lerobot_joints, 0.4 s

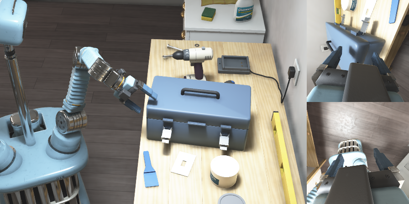R joints -22 9 1 71 -19 107 19, 424 -203 70, 0 0 -100, 0 -100 0, 94. L joints 18 -9 27 79 -61 83 -33, 419 449 177, 39 67 -63, -31 -54 -78, 94. Torso joints 252. Camera 1745 -34 1440, -70 27 -67, 36 93 1
{"right_j1.pos": -22.4, "right_j2.pos": 8.9, "right_j3.pos": 0.9, "right_j4.pos": 71.0, "right_j5.pos": -19.4, "right_j6.pos": 107.3, "right_j7.pos": 18.6, "right_grip.pos": 100, "left_j1.pos": 18.2, "left_j2.pos": -8.9, "left_j3.pos": 26.9, "left_j4.pos": 79.4, "left_j5.pos": -61.0, "left_j6.pos": 83.2, "left_j7.pos": -33.2, "left_grip.pos": 100, "t1.pos": 252.5}

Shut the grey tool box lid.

{"right_j1.pos": -22.4, "right_j2.pos": 8.9, "right_j3.pos": 0.9, "right_j4.pos": 71.0, "right_j5.pos": -19.4, "right_j6.pos": 107.3, "right_j7.pos": 18.6, "right_grip.pos": 100, "left_j1.pos": 15.3, "left_j2.pos": -11.4, "left_j3.pos": 33.2, "left_j4.pos": 81.0, "left_j5.pos": -61.9, "left_j6.pos": 91.8, "left_j7.pos": -29.5, "left_grip.pos": 100, "t1.pos": 252.5}
